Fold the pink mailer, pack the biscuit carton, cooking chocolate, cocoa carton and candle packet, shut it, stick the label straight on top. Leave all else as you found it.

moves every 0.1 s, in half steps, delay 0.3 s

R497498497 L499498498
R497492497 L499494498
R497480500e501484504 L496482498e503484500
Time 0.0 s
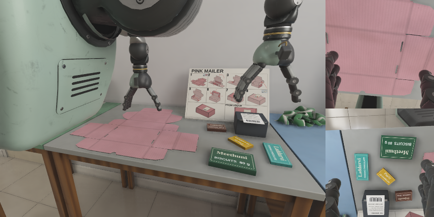C518 R571527364499600499403499525126t500425645i523574647m500574647r477574647e567429293 L475551419499600500597501475126t500576645i523426647m500426647r477426647e405453417

R497464500e502466506 L496464498e500468500
R497452497e501456504 L497452500e502458499
R497448497e498454501 L497448497e502456499
R497450497e498456504 L497450497e502456499
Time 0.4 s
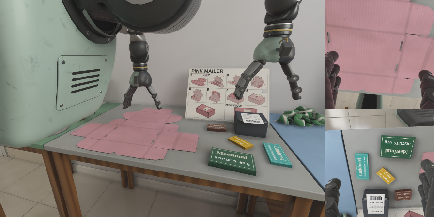C518 R571523364499600499403499525126t500425645i523574647m500574647r477574647e567426293 L475547419499600500597501475126t500576645i523426647m500426647r477426647e405449417

R499456498e501460504 L497458500e504460499
R497460500e502462506 L497460500e504462499
R497462500e502462506 L499460498e503464500
R497464497e502462506 L497464497e503464500
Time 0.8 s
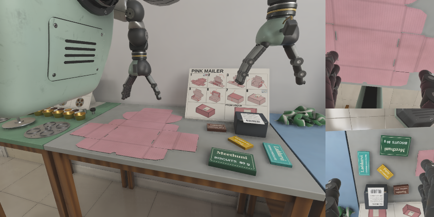C518 R571514364499600499403499525126t500425645i523574647m500574647r477574647e566418293 L475537419499600500597501475126t500576645i523426647m500426647r477426647e405441417

R497472497e505468506 L496474498e504470502
hold
hold
L499500498
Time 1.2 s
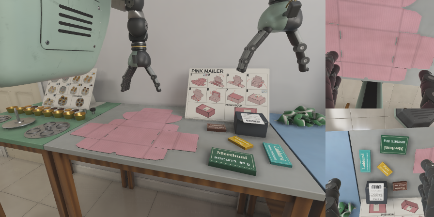C518 R571505364499600499403499525126t500425645i523574647m500574647r477574647e567408293 L475529419499600500597501475126t500576645i523426647m500426647r477426647e405431417

hold
hold
B498501500
B490503497
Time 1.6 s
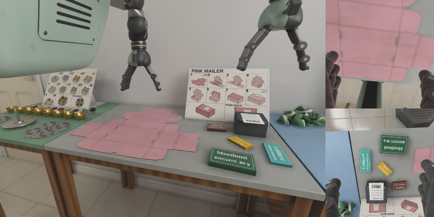C518 R571505364499600499403499525126t500425645i523574647m500574647r477574647e567408293 L475529419499600500597501475126t500576645i523426647m500426647r477426647e406431417

B478507494
B465512491
B453517488
B447519485
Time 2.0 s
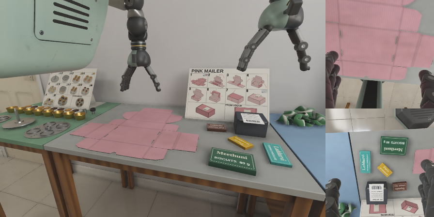C518 R570506360499600499403499526126t500425645i523574647m500574647r477574647e564408288 L474530416499600499597501474126t500576645i523426647m500426647r477426647e404431414

B445519485
B447518486
B453516487
B464513490
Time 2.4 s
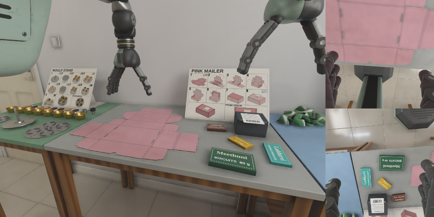C518 R559505336499600500404499529126t500425645i523574647m500574647r477574647e554408269 L466528396499600500595501470126t500576645i523426647m500426647r477426647e397431401

B476508493
B489504497
hold
hold
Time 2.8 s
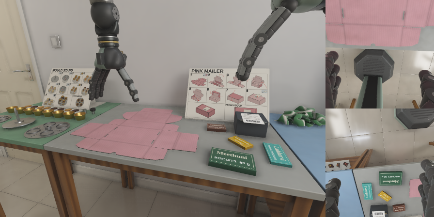C518 R549505314499600500406499533126t500425645i523574647m500574647r477574647e539408246 L458528378499600500594501467126t500576645i523426647m500426647r477426647e389431382

hold
hold
hold
hold
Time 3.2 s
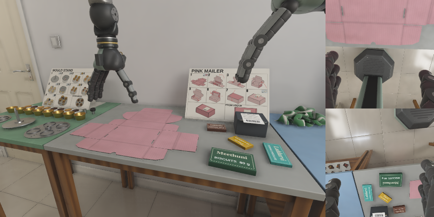C518 R549506316499600499406499533126t500425645i523574647m500574647r477574647e539408245 L458529379499600500594501467126t500576645i523426647m500426647r477426647e388431382

hold
hold
hold
hold
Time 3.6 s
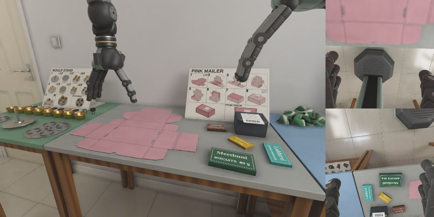C518 R548505314499600500406499533126t500425645i523574647m500574647r477574647e539408244 L457529377499600500594501467126t500576645i523426647m500426647r477426647e388431382

R497498497
R500500500504502501500
R504504504507504504500
R510508507510504507500
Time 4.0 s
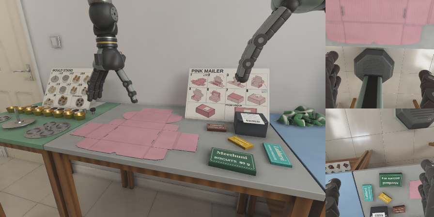C518 R549505315499600499406499533126t500425645i523574647m500574647r477574647e539408245 L458529378499600500594501467126t500576645i523426647m500426647r477426647e388431382

R514514511513506510500
R515518516515508513500e523548483
R517522520518508513500e526560480
R517530526520508514500e526566483
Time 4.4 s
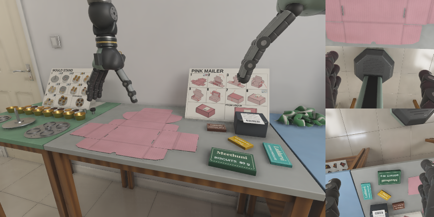C518 R551508317493600507407491536126t500425645i523574647m500574647r477574647e541413241 L458529378499600500594501467126t500576645i523426647m500426647r477426647e388431382

R517536531521508516500e527574487
R514542540523506517500e528584492
R510550547524506518500e527590502
R504556555524504518500e525596511
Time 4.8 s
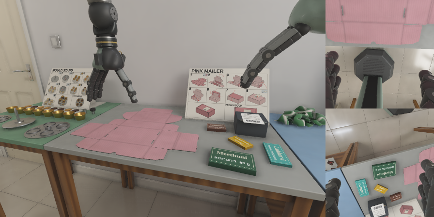C518 R555514323483596522411475539126t500425645i523574647m500574647r477574647e546427237 L458529378499600500594501467126t500576645i523426647m500426647r477426647e388431382

R497560565524502518500e523600526
R487564578523500517500e524600538
R477564588521496516500
R468560596520494514500e514588565
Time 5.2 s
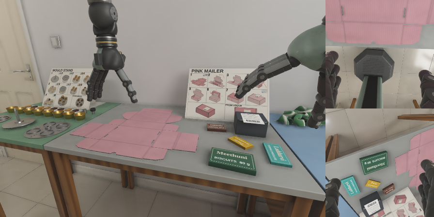C518 R556527336470587539418456536126t500425645i523574647m500574647r477574647e552447239 L458529378499600500594501467126t500576645i523426647m500426647r477426647e388431382

R459558600518492510500e508580574
R450548611517488506500e502566588
R443544610514486503500e500556599
R440534613514484500500e492546603
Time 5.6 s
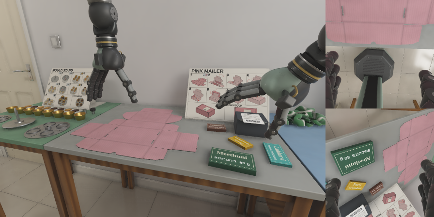C518 R550541358458576549422442524126t500425645i523574647m500574647r477574647e555466252 L458529378499600500594501467126t500576645i523426647m500426647r477426647e388431382

R436526609513482496500e487530603
R436516606513482490500e484520606
R440508599511482489500e478508600
R443502593511482486500e475498597
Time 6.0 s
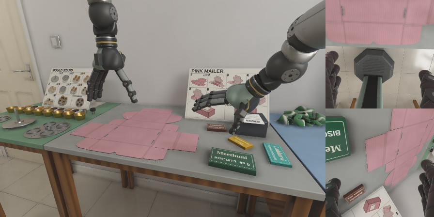C518 R539549380451571551421439510126t500425645i523574647m500574647r477574647e554475269 L458529378499600500594501467126t500576645i523426647m500426647r477426647e388431382

R450494586510484484500e474490590
R456488578509484483500e471484585
R463484568509486483500e471484573
R469482559510488484500e474482562
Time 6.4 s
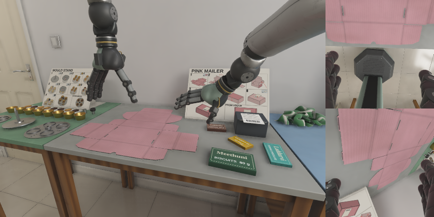C518 R525550404450571549416447491126t500425645i523574647m500574647r477574647e548476295 L458529378499600500594501467126t500576645i523426647m500426647r477426647e388431382

R474484548509490486500e477482554
R479482538506492489500
R484486527504494490500
R489490517
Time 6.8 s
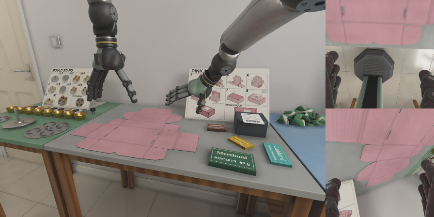C518 R518548417454574549412458479126t500425645i523574647m500574647r477574647e543472308 L458529378499600500594501467126t500576645i523426647m500426647r477426647e388431381

R493494507501498496500
hold
hold
hold
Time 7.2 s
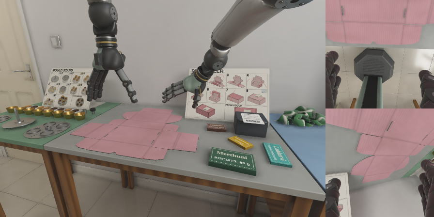C518 R516546422456575549410463476126t500425645i523574647m500574647r477574647e541470313 L458529378499600500594501467126t500576645i523426647m500426647r477426647e388431381

hold
hold
R494496497
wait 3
R496534496t500502500i500498500m500498500r500498500 L484506521493478496500t500497500i500503500m500503500r500503500
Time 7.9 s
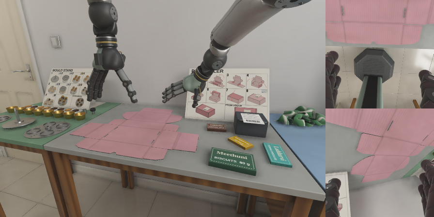C518 R516546422456575549410463475126t500425645i523574647m500574647r477574647e541470312 L458529378499600500594501467126t500576645i523426647m500426647r477426647e388431381

R492570497500502500500t500506500i500494500m500494500r500494500 L473514544484456493500t500494500i500506500m500506500r500506500
R483586500t500509500i500491500m500491500r500491500 L469520554482448490500t500491500i500509500m500509500r500509500
R479582504t500511500i500490500m500490500r500490500 L469520554482446490500t500490500i500510500m500510500r500510500
R477580503t500510500i500490500m500490500r500490500 L467518549482446490500t500490500i500511500m500511500r500511500
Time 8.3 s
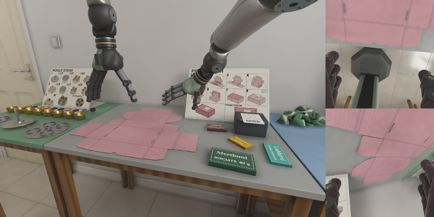C518 R515553421456575549410463476126t500427645i523571647m500571647r477571647e540474313 L455530382502600495598497482126t500573645i523429647m500429647r477429647e382434384

R477572503t500508500i500489500m500489500r500489500 L469516548483448491500t500492500i500511500m500511500r500511500
R484544499t500506499i500489499m500489499r500489499 L470516549483448491500t500494500i500511500m500511500r500511500
R493512499t500506499i500489499m500489499r500489499 L470518549482448490500t500494500i500511500m500511500r500511500
R499498499t500506500i500490500m500490500r500490500 L467518549482448490500t500493500i500511500m500511500r500511500
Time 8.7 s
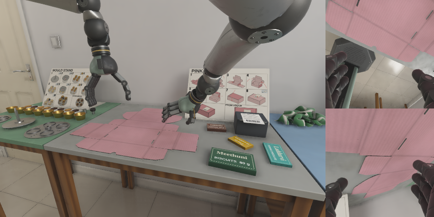C518 R511569423456575549410463476104t500438646i523560647m500560647r477560647e535481316 L450534392512598485598491519104t500563645i523441647m500441647r477441647e372441388

Rt500507499i500489500m500489500r500489500 L469518548483448491500t500492500i500511500m500511500r500511500
Rt500509499i500489500m500489500r500489500 L469518548483448491500t500491499i500511500m500511500r500511500
Rt500510500i500488500m500488500r500488500 L469518548483448489500t500491499i500512500m500512500r500512500
Rt500510500i500495500m500495500r500495500 L469518548483448491500t500490500i500512500m500512500r500512500
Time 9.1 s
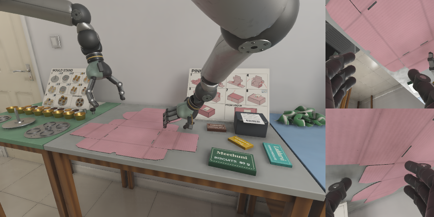C518 R510573423456575550410463476085t500444645i523547646m500547646r477547646e533485318 L444538403526594479582490557084t500556646i523454647m500454647r477454647e359450391

Rt500510500i500495500m500495500r500495500 L469518548483448491500t500490500i500505500m500505500r500505500
Rt500510500i500497500m500497500r500497500 L471518548482448490500t500490500i500505500m500505500r500505500
Rt500510500 L470518547484448490500t500490500
Ri500496500m500496500r500496500 L470518547484448490500t500489500
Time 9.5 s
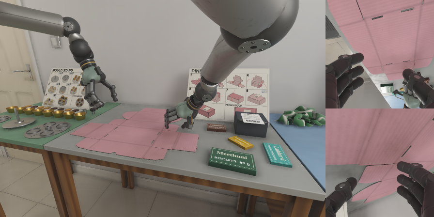C518 R510573423456575550410463476062t500456645i523536646m500536646r477536646e533485318 L438543416542589481548496588059t500545645i523468647m500468647r477468647e345460390

Rt500501500i500499500m500499500r500499500 L470518547483448491500t500497499i500503499m500503499r500503499
Rt500502500 L470518547482448490500t500487497i500508498m500508498r500508498
L472516545484448490500t500498500i500501500m500501500r500501500
L470518547483448491500t500497500i500501500m500501500r500501500
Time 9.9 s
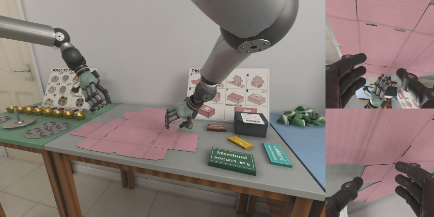C518 R510573423456575550410463476051t500464645i523533647m500533647r477533647e533485318 L432547425553584487515505599047t500535645i523470647m500470647r477470647e337466388

L471518545482448490500t500501501i500497501m500497501r500497501
L473520544483448491500e484522490
L473522547483446491500
L480536545484448490500
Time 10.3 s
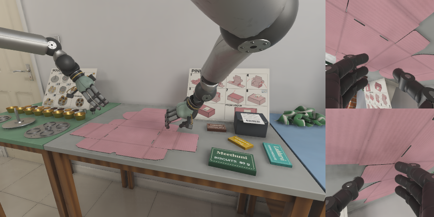C518 R510573423456575550410463476050t500465645i523533647m500533647r477533647e533485318 L427551436561579499477519595040t500531644i523473646m500473646r477473646e330473385

L486558537486452491500i500499500m500499500r500499500
L504582518492470494500
L518594502497488497500
L517562494
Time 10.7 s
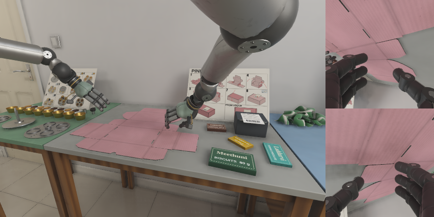C518 R510573423456575550410463476050t500465645i523533647m500533647r477533647e533485318 L421560448564575515441535573041t500531645i523472647m500472647r477472647e327482381

L507520493
hold
hold
hold
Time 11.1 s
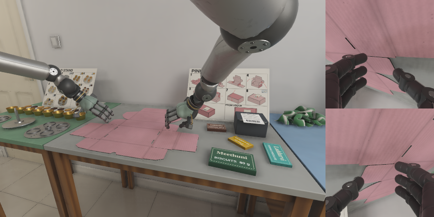C518 R510573423456575550410463476050t500465645i523533647m500533647r477533647e533485318 L424574449564575518438537569042t500531645i523471647m500471647r477471647e333489380

hold
R501500499
L500496497
R500498497
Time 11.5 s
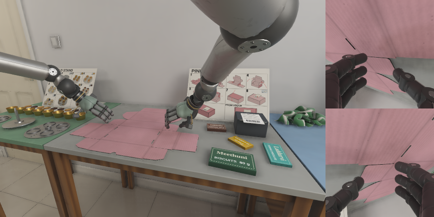C518 R510573423456575550410463476050t500465645i523533647m500533647r477533647e533485318 L424574448564575518438537569042t500531645i523471647m500471647r477471647e333489380

hold
hold
R499504493 L503502494
R499510490 L506504492
L504504493
